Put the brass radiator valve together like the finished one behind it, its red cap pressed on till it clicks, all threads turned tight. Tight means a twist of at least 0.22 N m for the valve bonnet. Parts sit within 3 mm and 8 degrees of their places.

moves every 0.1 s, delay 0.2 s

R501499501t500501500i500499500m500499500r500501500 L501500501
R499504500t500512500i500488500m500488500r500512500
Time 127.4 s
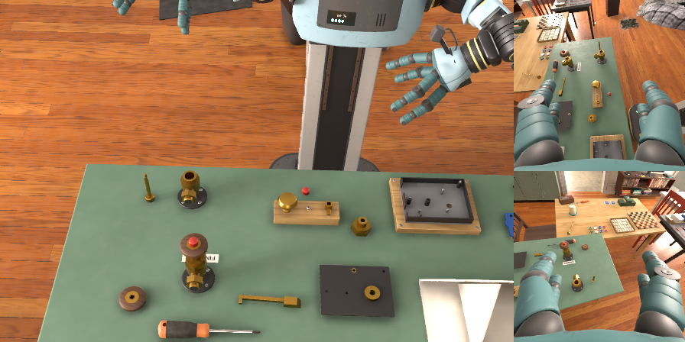C550 R451680501468554422405487530112t519434631i519566631m481566631r481434631e437709581 L569701471419559501509511599112t519566631i519434631m481434631r481566631e656719510

R496512498501498500500
R491523497503497499500t500511500i500489500m500489500r500511500 L501499501
R487533496505495499500t500510499i500490499m500490499r500510499
R484543497507493498500t500511500i500490500m500490500r500510500
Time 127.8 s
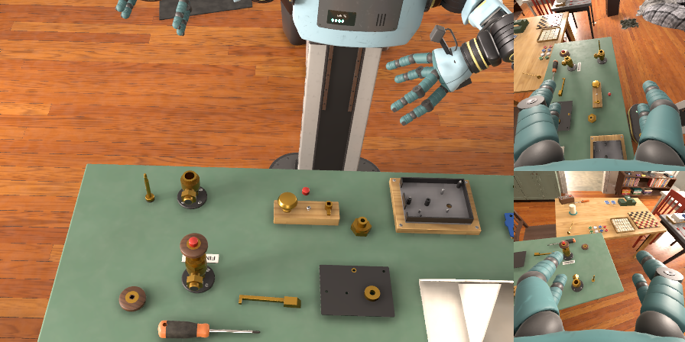C550 R450682501470555422405487528093t519446631i519555632m481555632r481445632e437712581 L570701470419559501509511599112t519566631i519434631m481434631r481566631e656719509

R481551498508491498500t500511500i500489500m500489500r500511500
R480557498510489498500t500512500i500489500m500489500r500511500
R480560498511488497500t500512500i500489500m500489500r500511500
R481562498512487497500t500512500i500489500m500489500r500511500e513537511
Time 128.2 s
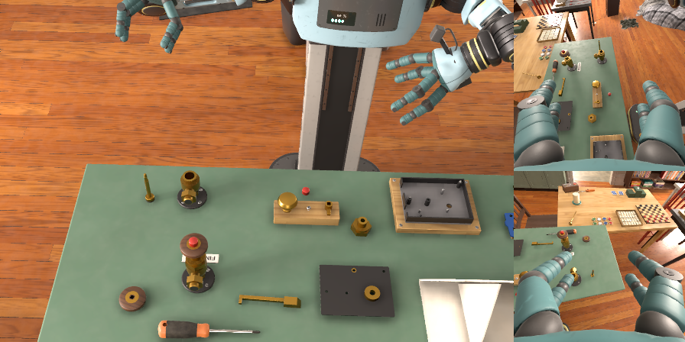C550 R444697500478562425403488519069t519459631i519543631m481543631r481457631e439725582 L569701470419559501509511599112t519566631i519434631m481434631r481566631e656719509

R482562497512486497500t500512500i500489500m500489500r500511500
R484563496513486497500t500511500i500488500m500488500r500512500
R485563494513486497500t500505500i500489500m500489500r500511500
R488563492513486497500t500504500i500494500m500494500r500506500
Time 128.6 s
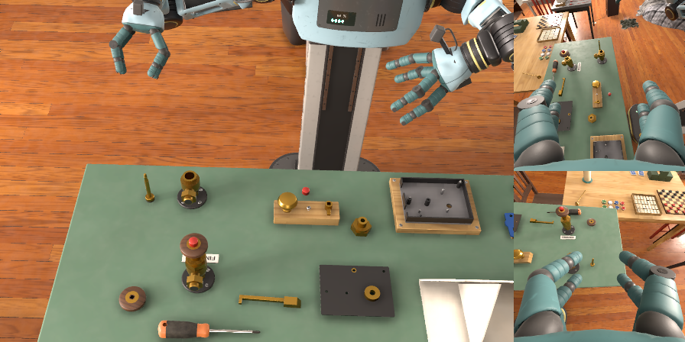C550 R438716498491571431401490503042t519473631i519531632m481531632r481469632e443736585 L569701470419559501509511599112t519566631i519434631m481434631r481566631e656719509

R490563490513486497500i500498499m500498499r500502499
R493563487512487497500t500507499i500492498m500492498r500508498
R495562484511488497500t500501500i500498500m500498500r500502500
R498559482510489498500t500499500e497494497
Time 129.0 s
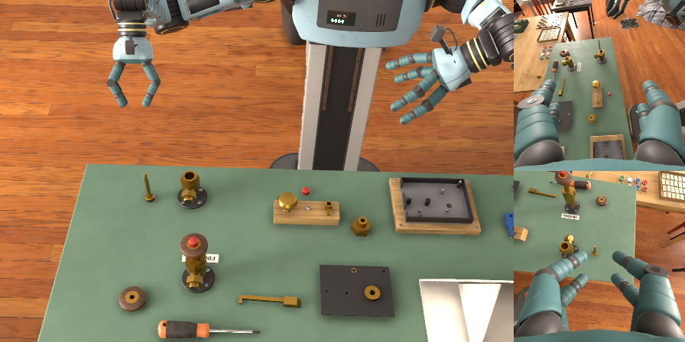C550 R435736495503580441401494487031t519478631i519524631m481524631r481476631e445740587 L569701470419559501509511599112t519566631i519434631m481434631r481566631e656719509

R501554480508491498500e495491494
R503546481506493499500
R504537483504495499500
R504525488
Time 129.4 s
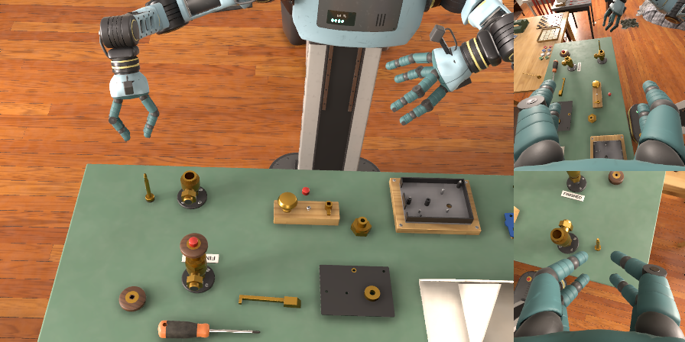C550 R434754490512586450403499476030t519477631i519523631m481523631r481477631e444738585 L569701470419559501509511599112t519566631i519434631m481434631r481566631e656719509

R503514493
hold
hold
R501499501500500500500
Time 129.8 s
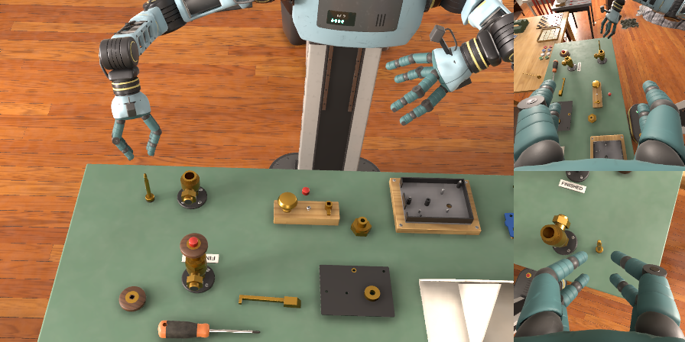C550 R435761486513587452404500473030t519477631i519523631m481523631r481477631e444737584 L569701470419559501509511599112t519566631i519434631m481434631r481566631e656719509

R501499501
Rt500501500i500498500m500498500r500502500
R502503498500499500500t500505500i500494500m500494500r500506500
R503509493500498500500
R505518488t500505500i500494500m500494500r500506500
R506524485500498500500t500503499i500495498m500495498r500505498
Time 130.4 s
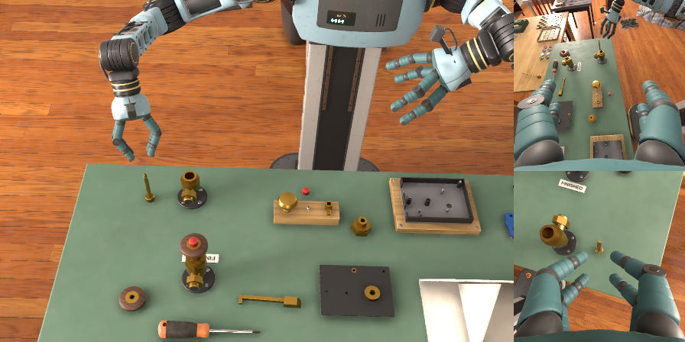C550 R435761486514587452404500473025t519479631i519520631m481520631r481480631e444737583 L569701470419559501509511599112t519566631i519434631m481434631r481566631e656719509

R506526485t500511496i500484494m500484494r500516494
R505524487t500505498i500492497m500492497r500508497
R504517491t500509497i500486495m500486495r500514495
Rt500496502i500507503m500507503r500493503
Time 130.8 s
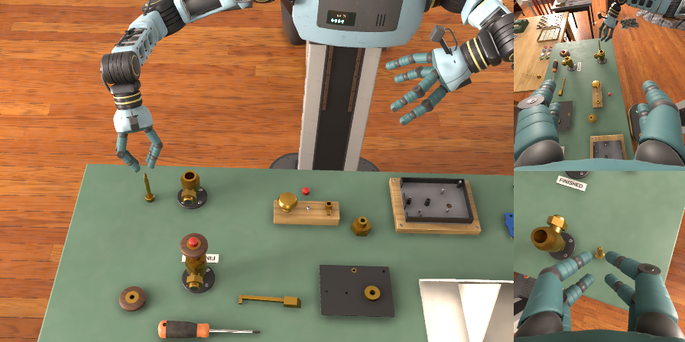C550 R437769481515587453404501471007t519487629i519510629m481510629r481490629e443737580 L569701470419559501509511599112t519566631i519434631m481434631r481566631e656719509

R502504499
Rt500494503i500510504
R501500501
hold
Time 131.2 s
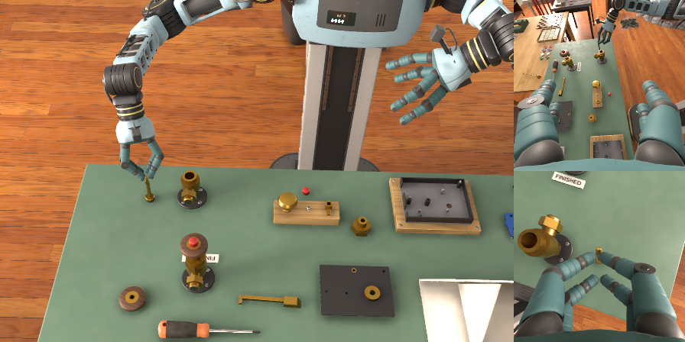C550 R437772479515587452404500471010t519486630i519512630m481512630r481488630e444738580 L569701470419559501509511599112t519566631i519434631m481434631r481566631e656719509

hold
hold
hold
hold
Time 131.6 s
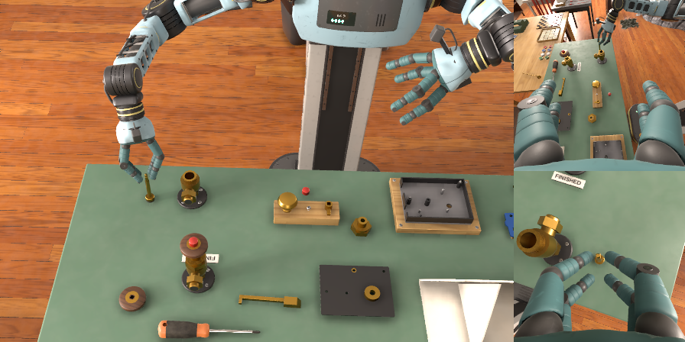C550 R437772479515587452404500471015t519484631i519515631m481515631r481485631e444738580 L569701470419559501509511599112t519566631i519434631m481434631r481566631e656719509

hold
hold
hold
hold
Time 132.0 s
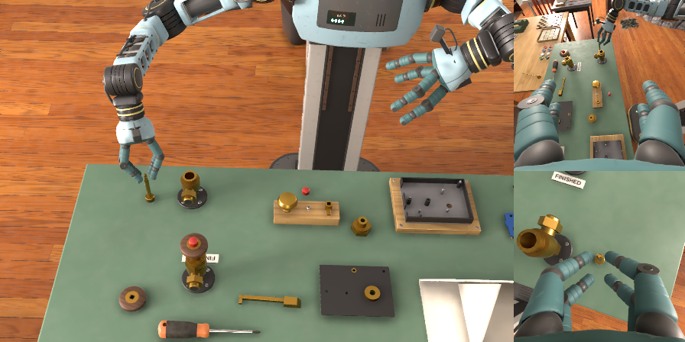C550 R437772479515587452404500471015t519484631i519515631m481515631r481485631e444738580 L569701470419559501509511599112t519566631i519434631m481434631r481566631e656719509

hold
Rt500503500i500497500m500498500r500502500
R501500501t500506500i500495500m500496500r500504500
R501501501i500495500
Rt500506500i500495500m500495500r500504500
R501501501t500506500i500495500m500496500r500504500
Rt500501499i500499499m500496500r500504500
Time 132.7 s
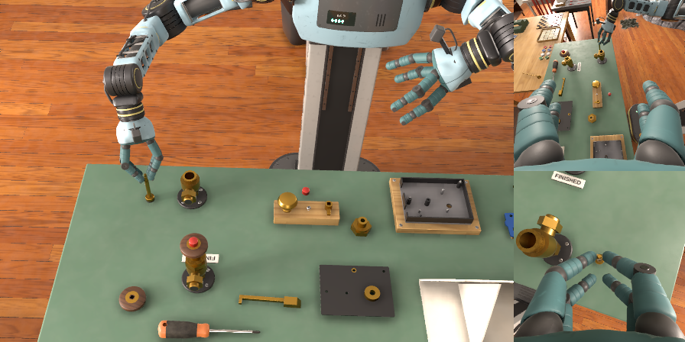C550 R437773479515587452404500471005t519490632i519511631m481511631r481489631e444738580 L569701470419559501509511599112t519566631i519434631m481434631r481566631e656719509

Rt500500499i500500499m500495500r500505500
R501498501r500505500
R501491501500501501500t500504499i500495498m500498499r500502499
R502482501500502501500t500508497i500489496m500492496r500508496
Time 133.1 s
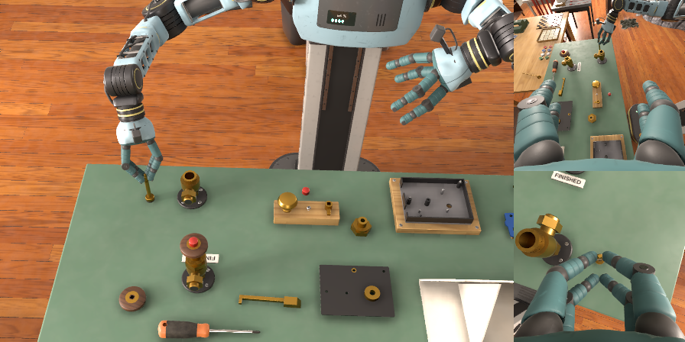C550 R437773479515587452404500471005t519490631i519511631m481507631r481493631e444738580 L569701470419559501509511599112t519566631i519434631m481434631r481566631e656719509

R507471502500504500500t500512495i500483492m500487492r500513492
R513462503500507500500i500482492m500486492r500514492
R524455503500511500500e494485499
R534453504500514500500e493483499
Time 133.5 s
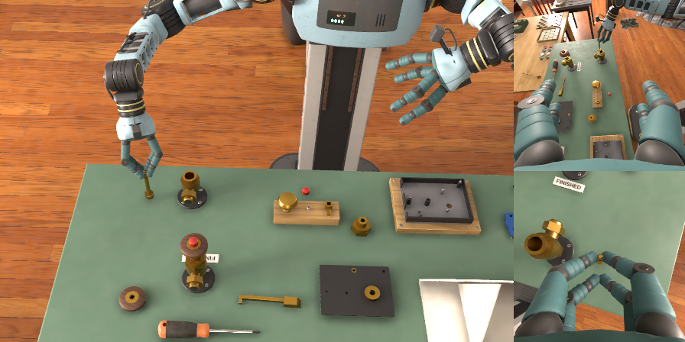C550 R438766479513587452403500474001t519492631i519510631m481506630r481494630e443736580 L569701470419559501509511599112t519566631i519434631m481434631r481566631e656719509

R544454505500516500500
R551459505499516499500
R552467506500514499500
R549477505500512499500
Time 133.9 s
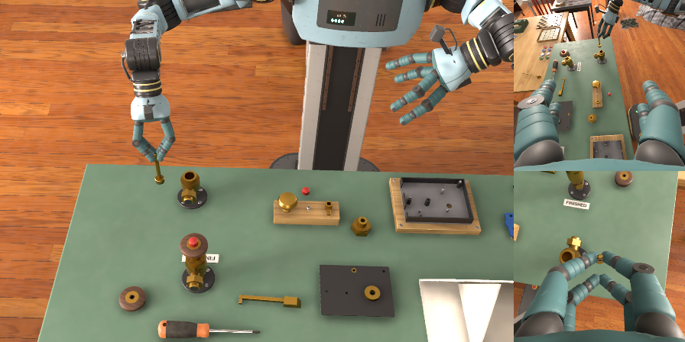C550 R450752480505587451401500490001t519492631i519510631m481506630r481495630e441731579 L569701470419559501509511599112t519566631i519434631m481434631r481566631e656719509

R537492505500508499500
R524504504500505499500
R513509503
hold
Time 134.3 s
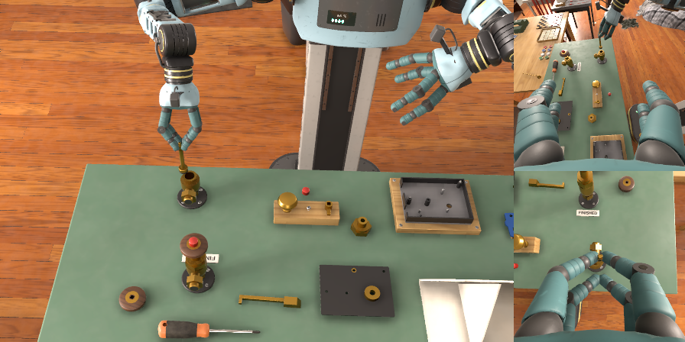C550 R462748481500587450400500501001t519492631i519510631m481506630r481495630e439726576 L570701470419559501509511599112t519566631i519434631m481434631r481566631e656719509

hold
hold
hold
hold
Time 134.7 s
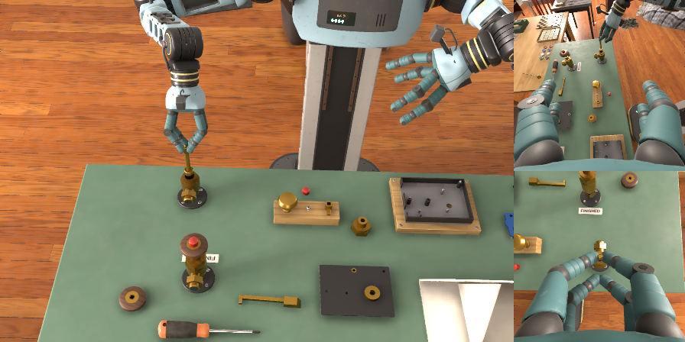C550 R463750481500587451400501501001t519492631i519510631m481506630r481495630e440727577 L569701470419559501509511599112t519566631i519434631m481434631r481566631e656719509

hold
hold
R501498502
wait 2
R501499502
hold
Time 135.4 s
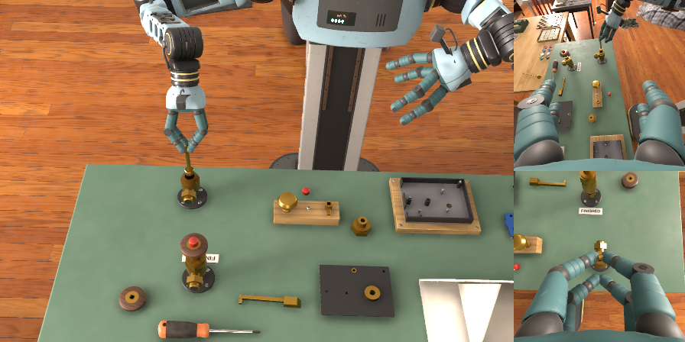C550 R463750481500587451400501501001t519492631i519510631m481506630r481495630e440727577 L569701470419559501509511599112t519566631i519434631m481434631r481566631e656719509

hold
R501501501500502501500
R501503501501503502500
R501509501
R501514501
R501519502500501501500
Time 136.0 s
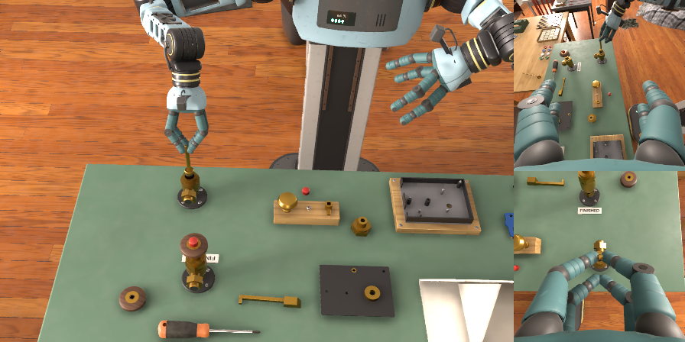C550 R464751481498587451400499503001t519492631i519510631m481506630r481495630e439726576 L569701470419559501509511599112t519566631i519434631m481434631r481566631e656719509

R501521502
R501519502
R501516502
R500511501
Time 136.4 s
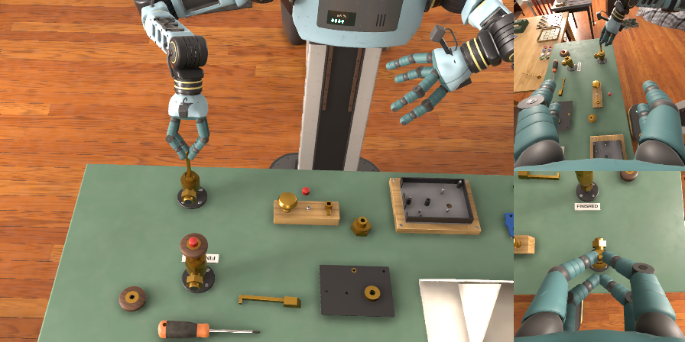C550 R464757481497587451400499504001t519492631i519510631m481506630r481495630e440729577 L569701470419559501509511599112t519566631i519434631m481434631r481566631e656719509

R500507501
hold
hold
R501500502
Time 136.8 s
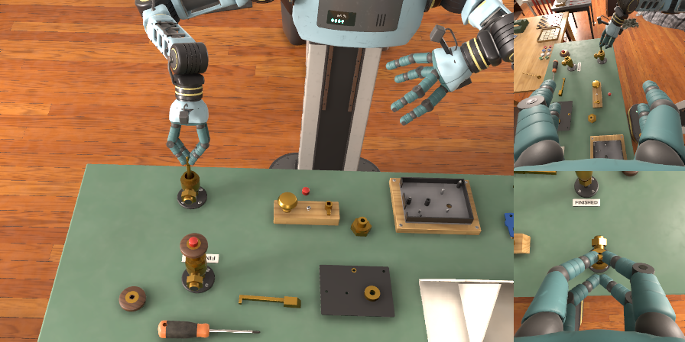C550 R464760481497587451400499504001t519492631i519510631m481506630r481495630e441730578 L569701470419559501509511599112t519566631i519434631m481434631r481566631e656719509

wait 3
Rt500505498i500491497m500493497r500506497
R500499501t500499500i500499500m500499500r500499500
Rt500498500i500502500m500502500r500498500
Rt500496500i500504500m500504500r500496500
Rt500490500i500510499m500511500r500491500
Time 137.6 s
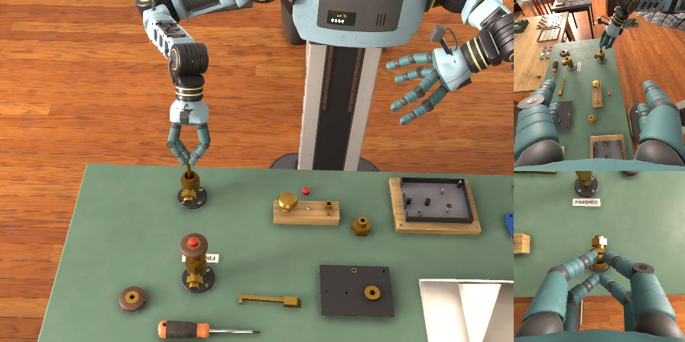C550 R464760481497587451400499504004t519491631i519511631m481506630r481492630e441730578 L570701470419559501509511599112t519566631i519434631m481434631r481566631e656719509

Rt500490500i500510500r500490501
Rt500493500i500506500m500509501
Rt500498500i500501500
R501497503t500495500i500504500m500508501r500492500 L503499502
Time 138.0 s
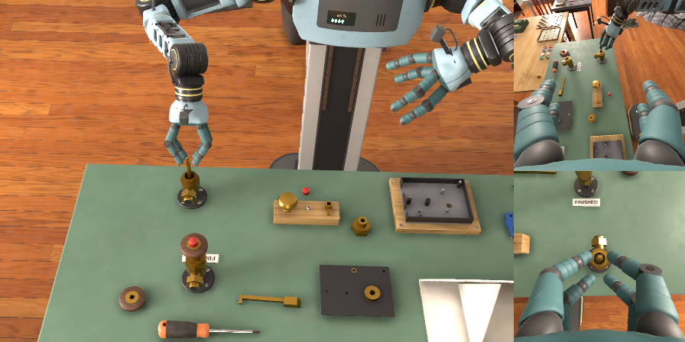C550 R463760481497587451400499504023t519481631i519520631m481516630r481484631e441730578 L569701470419559501509511599112t519566631i519434631m481434631r481566631e656719509

R501490507t500486500i500513500m500516500r500484500 L511495502
R504480511500498501500e497492504 L521490502
R518474510502487507500e493474494 L534482502
R532472507504475513500e494473480 L544475502
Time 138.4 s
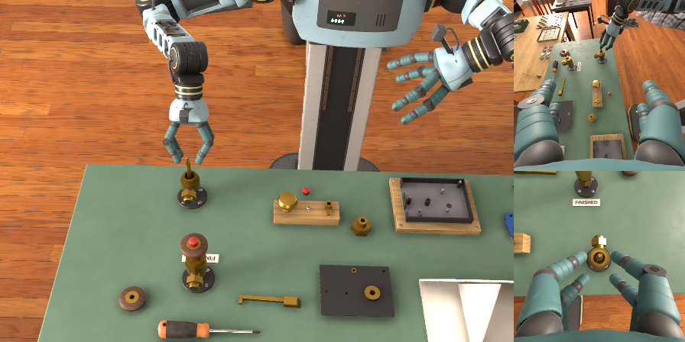C550 R464758482497587451400499504042t519470631i519528631m481528631r481472631e440730579 L572700470419559501509511599112t519566631i519434631m481434631r481566631e657718510

R547478500507461520500e501491460 L551470502
R556484494508451524500 L554467502
R561490488509444527500 L551471502
R562494485509440527500 L544477502
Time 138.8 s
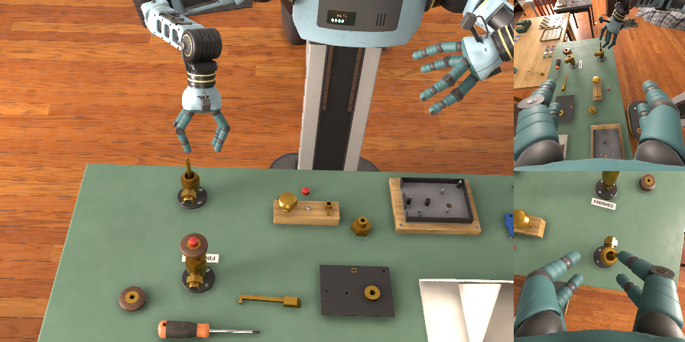C550 R475751483497589455406483472050t519467631i519533631m481533631r481467631e440726570 L586692471419559501509511599112t519566631i519434631m481434631r481566631e662715512

R560496483509439526500 L531485502
R558498484508438525500e532503439
R555500484508437523500e528492447
R552502485508437522500e527484452
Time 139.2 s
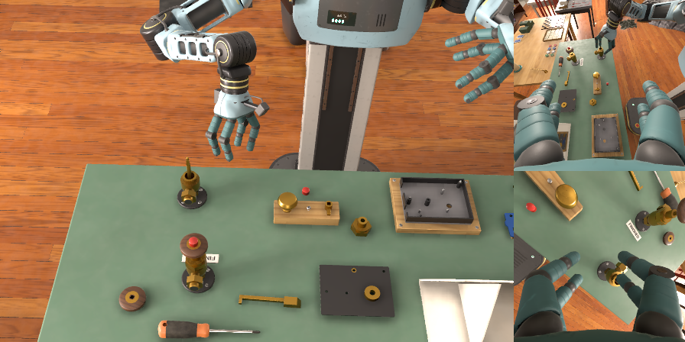C550 R493750477498593464448468421050t519467631i519533631m481533631r481467631e449732549 L597686470419559501509511599112t519566631i519434631m481434631r481566631e665711514

R550503485508437521500e528485456
R549504485508436519500e530483459
R549505485508436518500e530480462 L500500502
R548506485508436516500
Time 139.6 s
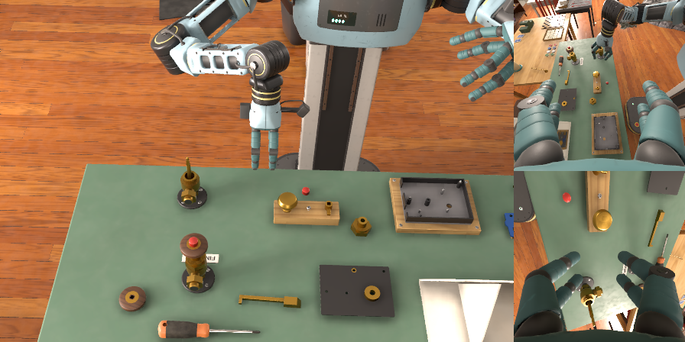C550 R509751472498596471516472405050t519467631i519533631m481533631r481467631e457728535 L597686471419559501509511599112t519566631i519434631m481434631r481566631e665711514

R548507485508435515500
R548508484508435514500
R548509484508434512500
R549510484508434511500
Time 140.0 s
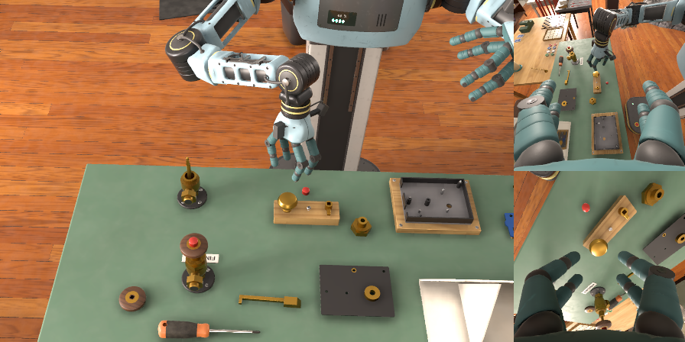C550 R524754467498598480576488436050t519467631i519533631m481533631r481467631e468723524 L597686471419559501509511599112t519566631i519434631m481434631r481566631e665711514

R550512484508434509500
R551514483508434508500
R553518482508434506500
R554522482507434505500
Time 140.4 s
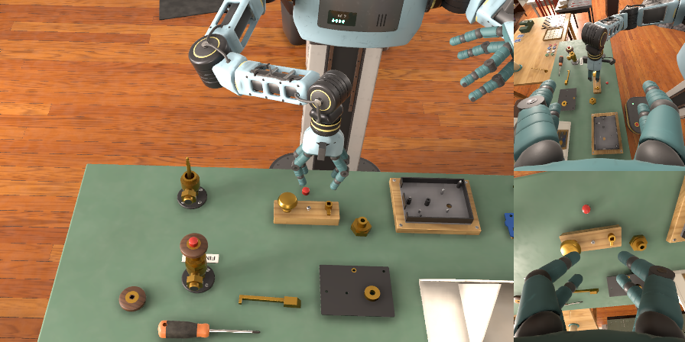C550 R539757462499599489600501500050t519467631i519533631m481533631r481467631e482720516 L598686471419559501509511599112t519566631i519434631m481434631r481566631e665711514

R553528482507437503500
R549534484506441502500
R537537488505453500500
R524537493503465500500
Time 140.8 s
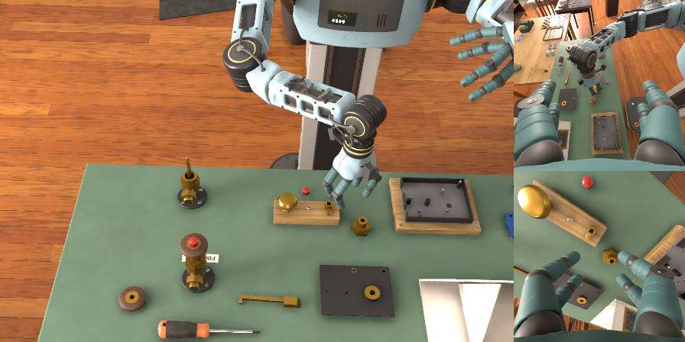C550 R555765455499600497578502563050t519467631i519533631m481533631r481467631e502718511 L598686471419559501509511599112t519566631i519434631m481434631r481566631e665711514

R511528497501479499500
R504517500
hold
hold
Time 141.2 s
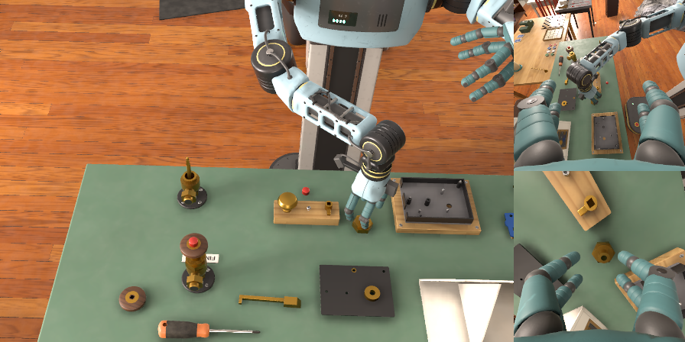C550 R561775453499600500555500583050t519467631i519533631m481533631r481467631e511720512 L598686471419559501509511599112t519566631i519434631m481434631r481566631e665711514

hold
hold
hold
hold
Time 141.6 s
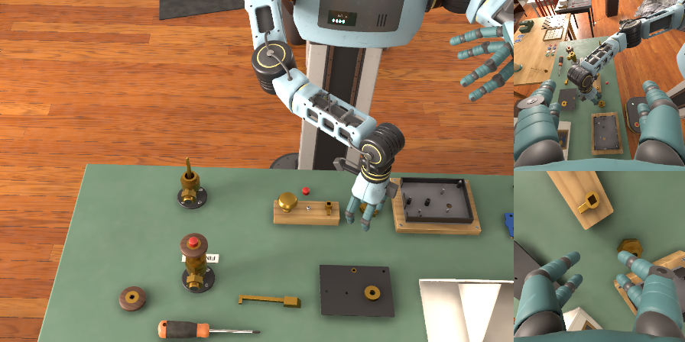C550 R562775453500600500554500584050t519467631i519533631m481533631r481467631e511721512 L598686471419559501509511599112t519566631i519434631m481434631r481566631e665711514

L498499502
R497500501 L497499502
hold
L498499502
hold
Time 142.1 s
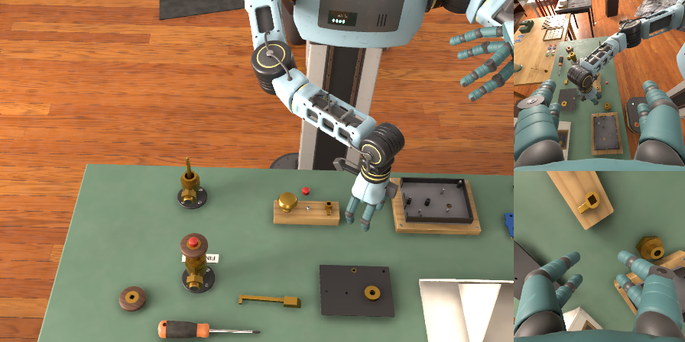C550 R561776453500600500555500584050t519467631i519533631m481533631r481467631e511721512 L597686471419559501509511599112t519566631i519434631m481434631r481566631e665711514

R499499502
L499499502
hold
R501499505500499500500t500502500i500497500m500497500r500503500
R504498513500498500500t500510498i500484497m500485497r500516497
R509496524500496500500t500503500i500495500m500495500r500505500e490501499
R514493535500493500500t500513497i500481495m500481496r500519495
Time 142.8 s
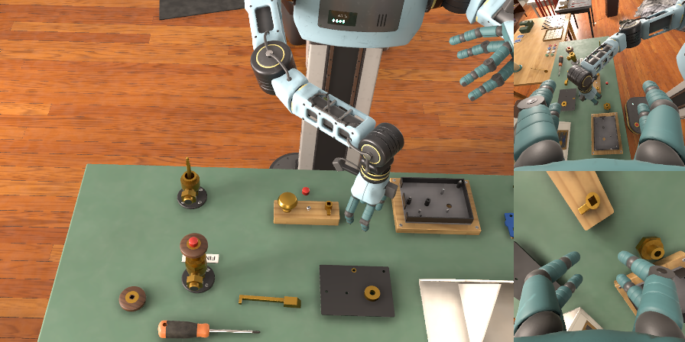C550 R562775454500600500554500584048t519468631i519532631m481532631r481468631e511721512 L597686471419559501509511599112t519566631i519434631m481434631r481566631e665711514

R518491544500491500500t500498501i500505501m500504501r500495501
R521491549501490500500
R520495547501491500500
R516504537501493500500
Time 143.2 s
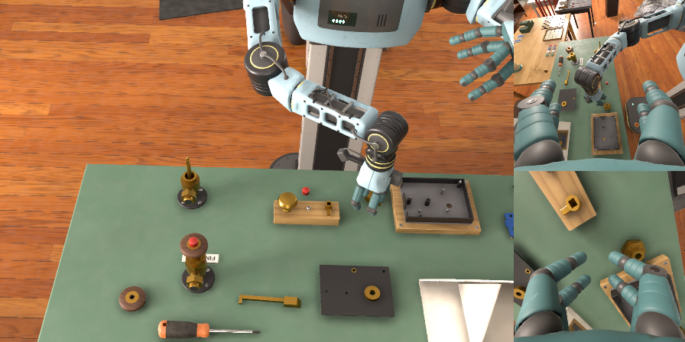C550 R566774463500600499548501588029t519475630i519521630m481521629r481479629e506722512 L597686471419559501509511599112t519566631i519434631m481434631r481566631e665711514

R510509525501495500500
R505509514
hold
hold
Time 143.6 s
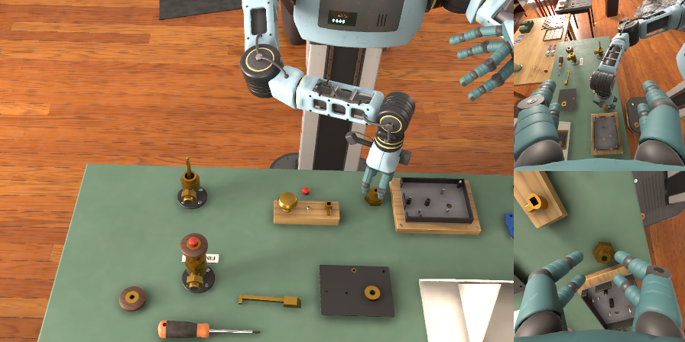C550 R571775474499600500542500591041t519471631i519528631m481529631r481471631e505724512 L597686471419559501509511599112t519566631i519434631m481434631r481566631e665711514

hold
hold
R499507501499500499500t500503500i500497500m500497500r500503500
R499514501t500506499i500490498m500491498r500510498
R499523501t500503500i500497500m500497500r500503500
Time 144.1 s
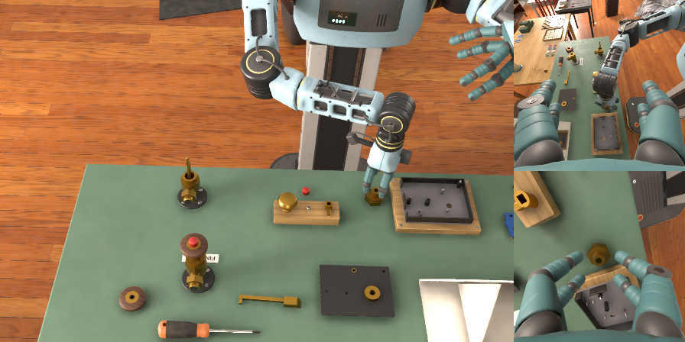C550 R572776475500600500541500591041t519471631i519529631m481529631r481471631e505725512 L597686471419559501509511599112t519566631i519434631m481434631r481566631e665711514

R499527501t500509498i500486497m500487497r500513497
R499526501t500499501i500503501m500502501r500498501
R499522501i500503501
R499515502t500496501
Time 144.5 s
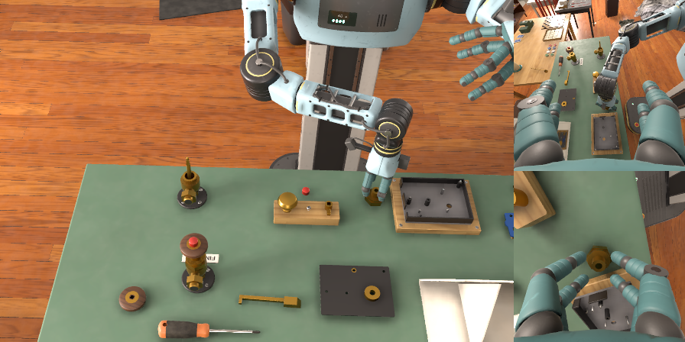C550 R572782475500600500541500591026t519478630i519520630m481521629r481479630e505728513 L597686471419559501509511599112t519566631i519434631m481434631r481566631e665711514

hold
hold
hold
hold
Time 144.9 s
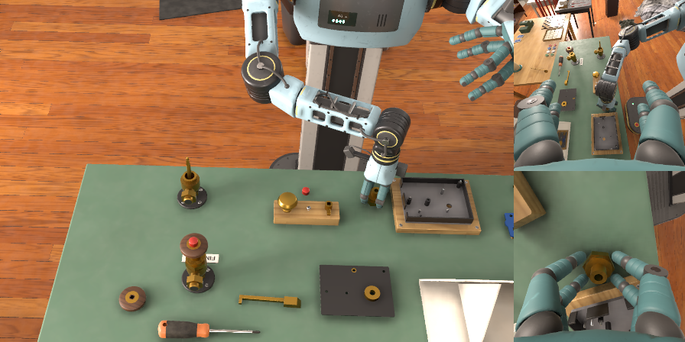C550 R572787475500600500541500591034t519475631i519525631m481525631r481475631e505730514 L597686471419559501509511599112t519566631i519434631m481434631r481566631e665711514

R499500501t500505500i500495500m500496500r500505500
hold
R499501501t500505500i500494500m500496500r500505500
Rt500505500i500494500m500496500r500499500
R499501501t500505500i500499500m500496500r500499500
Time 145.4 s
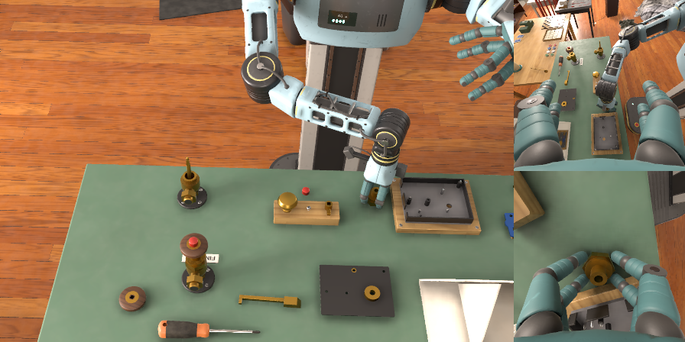C550 R572787475500600500541500591027t519479631i519522631m481522631r481478631e505730514 L597686471419559501509511599112t519566631i519434631m481434631r481566631e665711514

R499502501t500500499m500496500
R499501501t500505498i500490497m500493498r500510498
R499499501t500515494i500475489m500479491r500524491
R499490501t500524489i500464480m500468483r500536482
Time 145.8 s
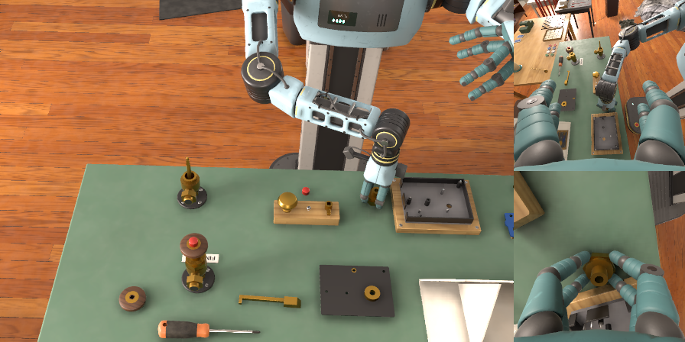C550 R572788475500600500541500591025t519480631i519521632m481520631r481477631e505730514 L597686471419559501509511599112t519566631i519434631m481434631r481566631e665711514

R497479501500499500500i500466481r500533482
R491465501500498500500t500516493i500473487m500476489r500526488
R482456501500496500500i500472487
R469450501500495500500t499517493i500470485m500474487r500527487e471478496
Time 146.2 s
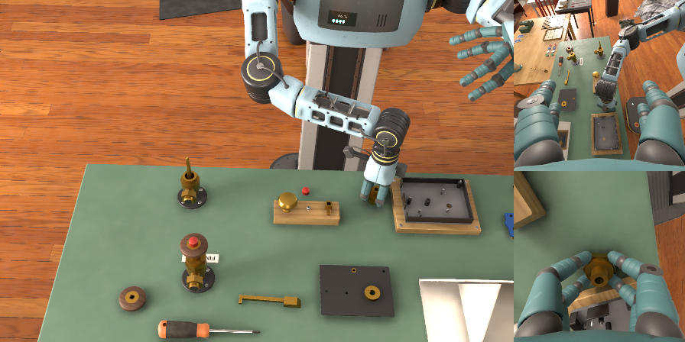C550 R572785475500600500541500591019t519483630i519519631m481518630r481481631e504729513 L597686471419559501509510599112t519566631i519434631m481434631r481566631e665711514

R457449501500494500500t499519492i500467483m500470485r500530485
R446451501500493500500t499521490i500464480m500467482r500533482
R440455501500492500500t499522489i500463478m500466480r500535480
R435460502501491501500
